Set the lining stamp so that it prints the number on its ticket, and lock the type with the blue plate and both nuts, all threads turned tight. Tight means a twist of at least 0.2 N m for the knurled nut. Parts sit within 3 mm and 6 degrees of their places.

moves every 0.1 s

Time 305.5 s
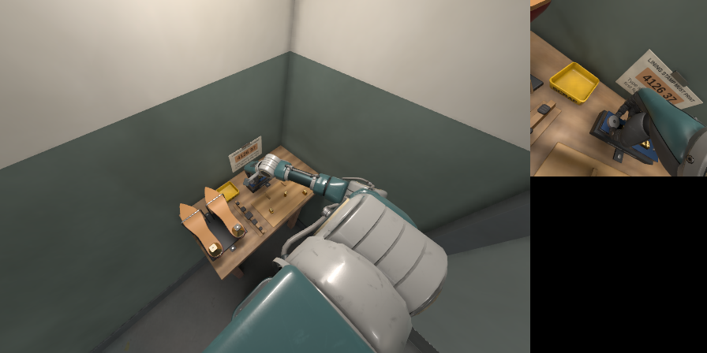C555 R483679367501600500432501574010t515529624i515563625m507544565r490542558l479541553e567612305 E458555

Rr500501498
Rm500500498l500501499
Rm500500499
hold
R499499498500505500500t501512497i501491498
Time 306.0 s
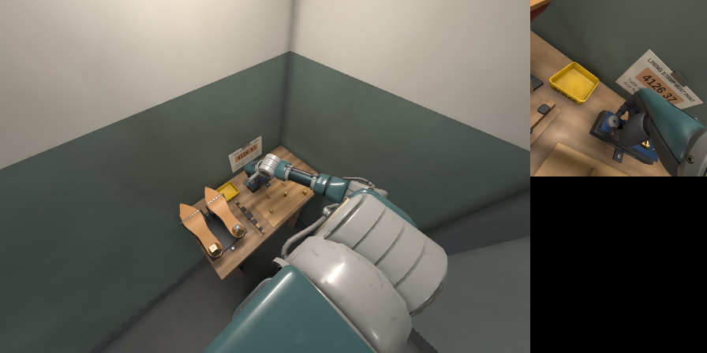C555 R484679367501600500433501574010t515529624i515562625m507545563r490543556l478542551e568612305 E458555

R498500496501524500500t502513496i502490497
R498500495501544501500t502515496i502489497
R498500495501555501500t504516496i502488497
R498500496500552500500t504511498i501491498
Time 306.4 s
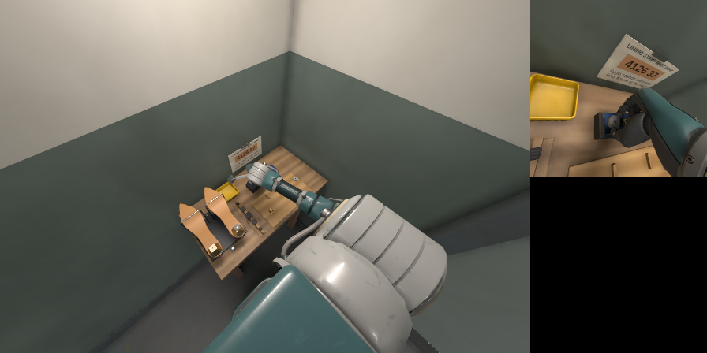C555 R483679366500600500486500599009t512530624i515563626m507545563r490543556l478542551e557625293 E458555

R497500497500533500500t501502499i500497499
Rt501498500i500499499
R499500499500503500500t502498500i500500499
R499500498t502498500i500501500
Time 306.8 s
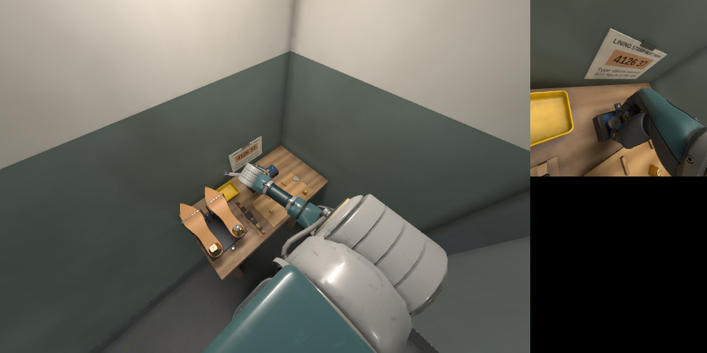C555 R483679366500600500506500600013t511527624i515565625m507545563r490543556l478542551e548630289 E458555

Rt502498500i501502500
Rt502497500i501503500
Rt501498500
R500499499500495500500t500499500i500501500
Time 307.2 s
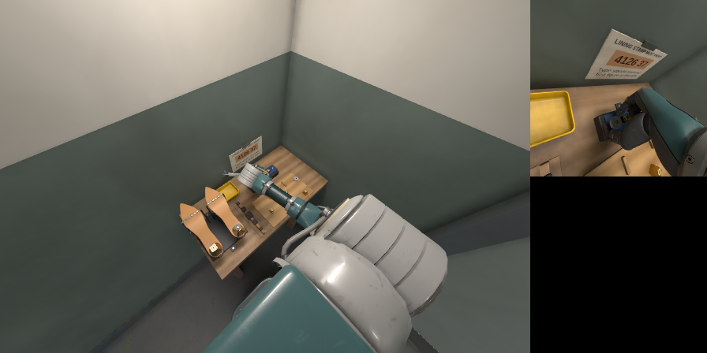C555 R483679366500600500506500600017t513525624i516568625m507545563r490543556l478542551e548630289 E458555

R500500499500475500500t501500500m500499504r500498503l500499501e528486513
R499500498500455500500i499501500m500498507r500499503l501497503
R498499495500446500500m500498507r500498507l500498505
R496498492501449500500t501500500m499500506l500499504
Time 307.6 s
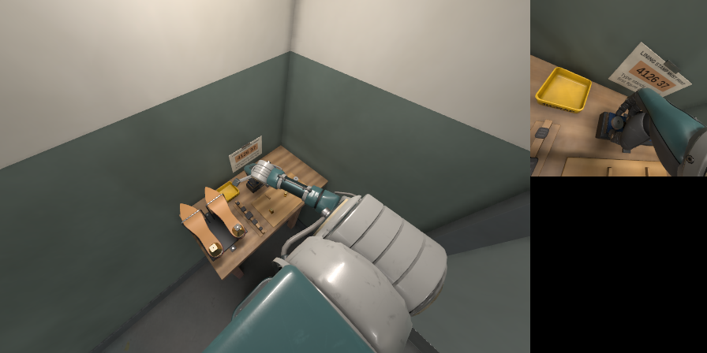C555 R482680365501600500448500585016t514525624i515569625m507543570r490541562l478539555e561621297 E458555

R499499485501468500500r500500503
R504499482500487501500m500500502r500500502l501500502
R507499490m500500502r500500502
R509499504i500499500l500500502
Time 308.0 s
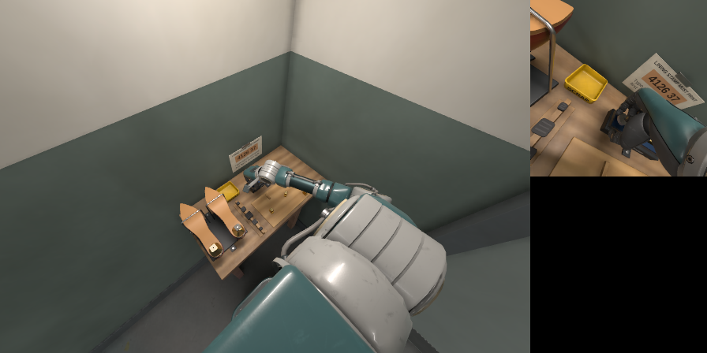C555 R483679361500600500432500573017t515525624i516571626m506543573r490541565l479539558e570614302 E458555

R509500510m500501501
R511500511i499498500l500500501
R513500509i499495499
R511500509i499492499
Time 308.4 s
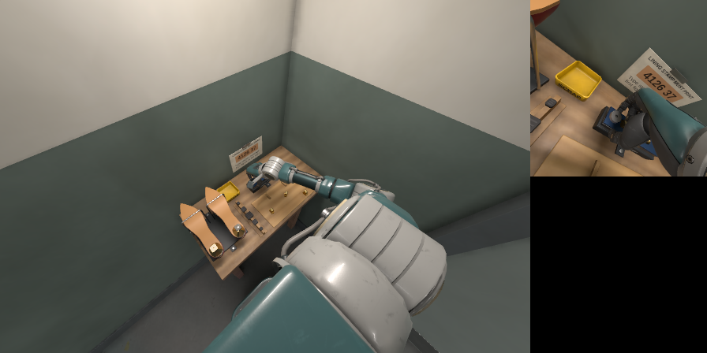C555 R487680365499600500432499573020t515525624i515575626m506544574r490541566l479539559e571611303 E458555

R499500513i500491499
R486499516i500491499
R482499510i500499500
R486499500i500502500
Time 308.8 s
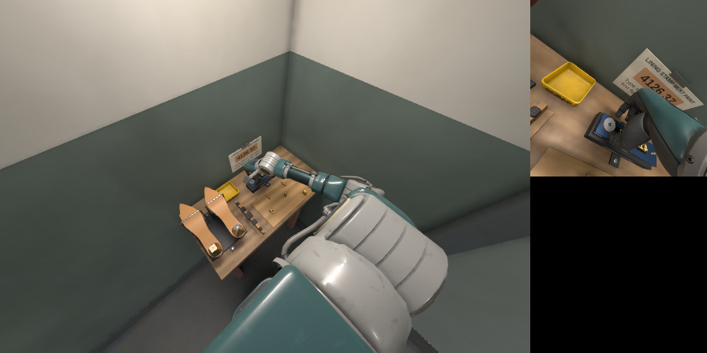C555 R483680370500600500432500573019t512521624i515567625m506544574r490541566l479539559e566612306 E458555

R490499493t502502500
R489499492t504505500
R486499493t506506500i500501500
R487499491t507509500
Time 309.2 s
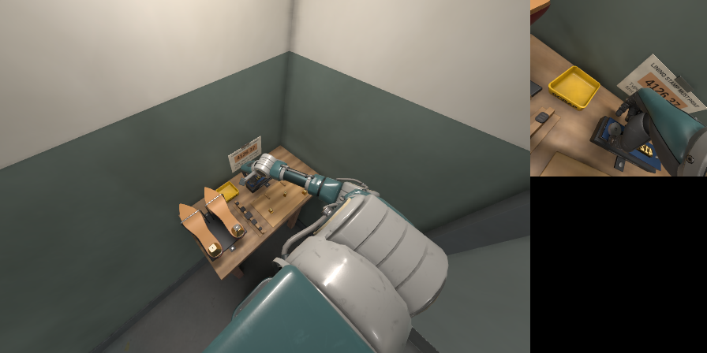C555 R478680367500600500432500573026t512515625i515569625m506544574r490541566l479539559e563614306 E458555

R501499480t508512499e511498493
R516499474t505514499
R520499484t501504499
R515499500t498498500
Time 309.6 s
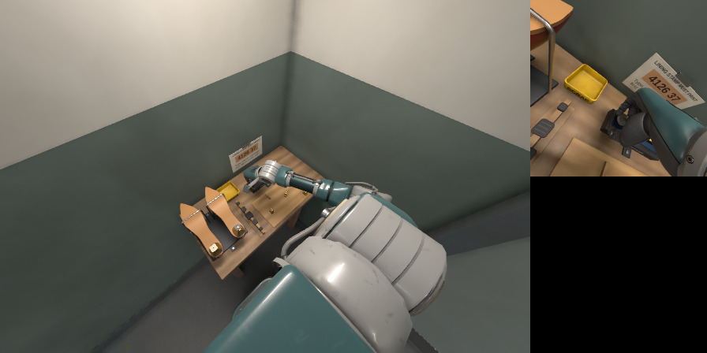C555 R483680361499600500432499573014t518528624i516570626m506544574r490541566l479539559e570613302 E458555

R509500510t497496500
R510500512
R513500510i498496499
R511500509i499494499
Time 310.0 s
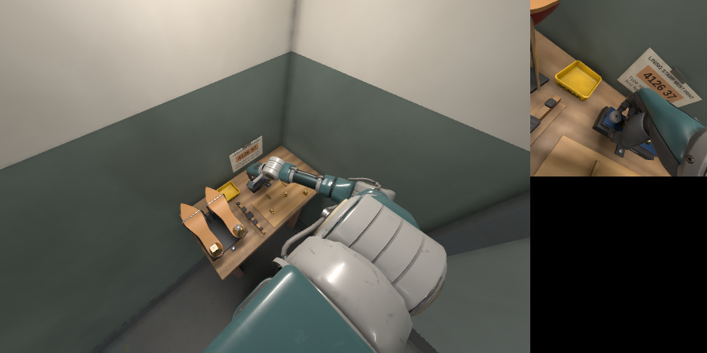C555 R487680365500600500432500573019t515525624i515574626m506544574r490541566l479539559e572611304 E458555

R499500513i500492499
R485499516i500493499
R481499509i500499500
R486499499i500501500
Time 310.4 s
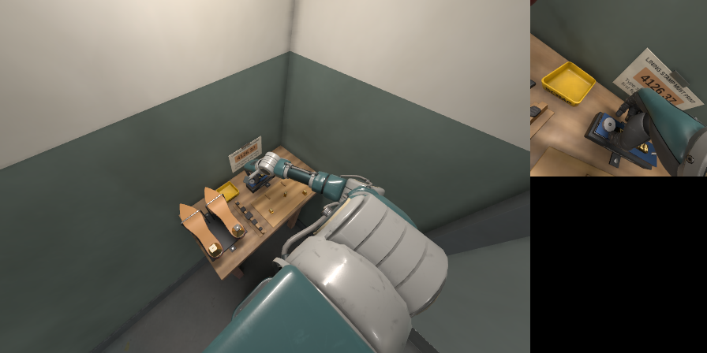C555 R483680370500600500432500573020t512521624i515568625m506544574r490541566l479539559e566612307 E458555

R489499493
R489499492t504505500i500501500
R487499493t506506500
R488499491t508509500
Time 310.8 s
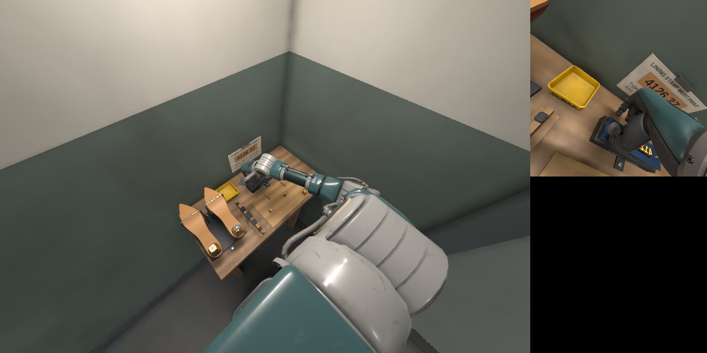C555 R479680368501600500432500573026t510515625i515569625m506544574r490541566l479539559e563614306 E458555

R500499480t509512499
R515499473t507514498
R520500484t502506499
R515499500t498498500
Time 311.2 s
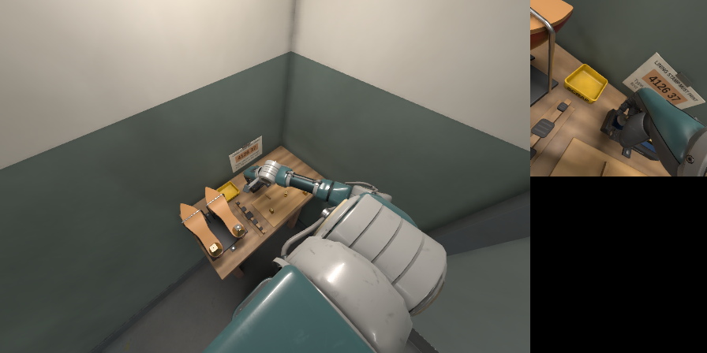C555 R483680361499600500432499573013t518528624i516570625m506544574r490541566l479539559e570613302 E458555

R509499509t497496501
R510500511
R513500510
R511500509t499499500i499493499
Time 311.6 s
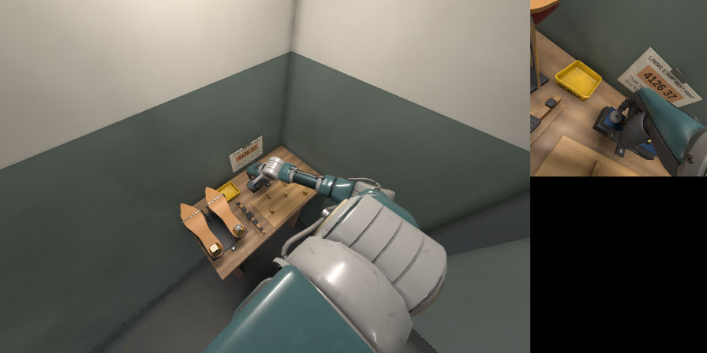C555 R487680365500600500432500573020t516525625i515575626m506544574r490541566l479539559e572611304 E458555

R499500513i499492499
R485499516i500492499
R481498510i500498500
R486499499i500501500
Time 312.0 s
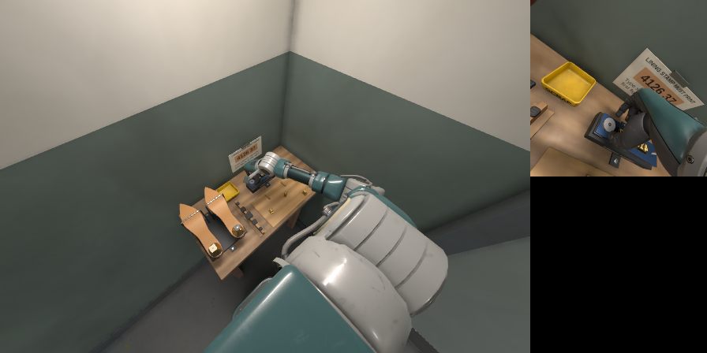C555 R483680370500600500432500573020t513521625i515567625m506544574r490541566l479539559e566612307 E458555

R490499493
R491499492t504505499
R492499494t506507499i500501500
Rt507509499
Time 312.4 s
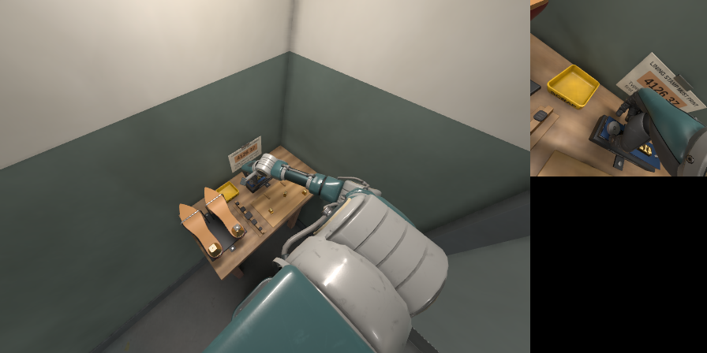C555 R480680368501600500432500573024t510517624i515569625m506544574r490541566l479539559e564613306 E458555

Rt508511499
Rt508513499
Rt508515499
Rt506516498
